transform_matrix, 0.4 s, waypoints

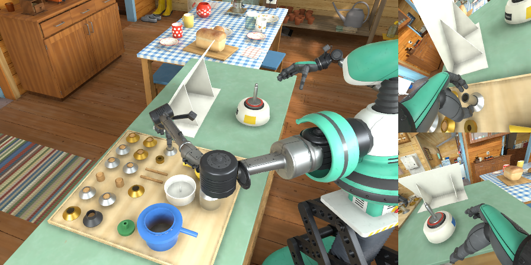R 612 -72 139, -28 71 -65, 92 39 4, 96, tips 15 -12 123, 21 106 124, 4 106 125, -13 107 122, -28 104 102. L 494 536 68, -1 0 -100, -96 26 1, 43, tips 15 -18 124, 24 -76 125, 6 -76 125, -10 -41 65, -22 -39 59. Base. Camera -422 748 858, 73 -27 -63, -35 -94 0
right matrix: -0.279 0.920 -0.275 0.612 0.589 0.390 0.708 -0.072 0.759 0.036 -0.650 0.139; gripper: 0.096; thumb: 0.015 -0.012 0.123; index: 0.021 0.106 0.124; middle: 0.004 0.106 0.125; ring: -0.013 0.107 0.122; little: -0.028 0.104 0.102
left matrix: -0.262 -0.965 -0.011 0.494 -0.965 0.262 0.001 0.536 0.002 0.010 -1.000 0.068; gripper: 0.043; thumb: 0.015 -0.018 0.124; index: 0.024 -0.076 0.125; middle: 0.006 -0.076 0.125; ring: -0.010 -0.041 0.065; little: -0.022 -0.039 0.059
base: 0.000 0.000 0.000

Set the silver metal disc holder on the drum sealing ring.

right matrix: -0.279 0.920 -0.275 0.612 0.589 0.390 0.708 -0.072 0.759 0.035 -0.650 0.139
left gripper: 0.032; thumb: 0.015 -0.023 0.124; index: 0.024 -0.069 0.125; middle: 0.006 -0.069 0.125; ring: -0.010 -0.040 0.065; little: -0.021 -0.039 0.059
